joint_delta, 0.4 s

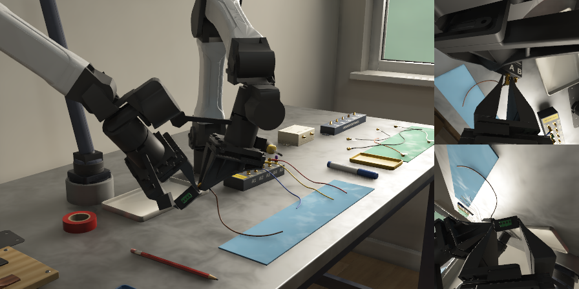R joints 49 -3 129 20 60 -97, 277 16 72, -5 69 -72, -44 -66 -60, 45. L joints 31 10 107 65 74 89, 273 68 82, -18 -21 -96, -85 53 4, 14. Camera 920 -606 417, -65 71 -27, 74 67 0

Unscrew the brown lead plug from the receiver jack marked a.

R500500500500500500490 L472335717189416170500
